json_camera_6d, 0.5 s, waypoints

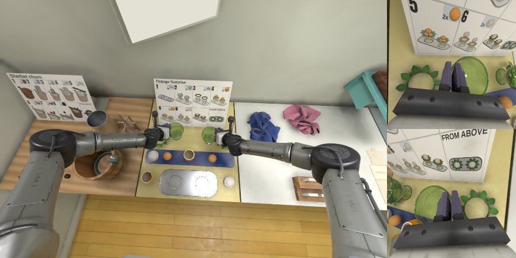R 136 14 832, -31 -35 88, 95 -15 28, 6. L -146 -11 848, 31 -33 89, 95 15 -28, 6. Base. Head 5 66. Camera 884, 0 -41 -91
{"right": {"position": [0.136, 0.014, 0.832], "rotation": [-0.033, -0.926, -0.377, 0.949, -0.147, 0.279], "gripper": 0.006}, "left": {"position": [-0.146, -0.011, 0.848], "rotation": [0.039, -0.934, -0.355, 0.949, 0.145, -0.279], "gripper": 0.006}, "base": [0.000, 0.000, 0.000], "head": [0.092, 1.152]}

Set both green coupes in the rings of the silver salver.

{"right": {"position": [0.112, 0.099, 0.755], "rotation": [-0.088, -0.923, -0.374, 0.924, -0.216, 0.315], "gripper": 0.000}, "left": {"position": [-0.146, 0.062, 0.771], "rotation": [0.063, -0.932, -0.357, 0.937, 0.178, -0.299], "gripper": 0.000}, "base": [0.000, 0.000, 0.000], "head": [0.091, 1.152]}
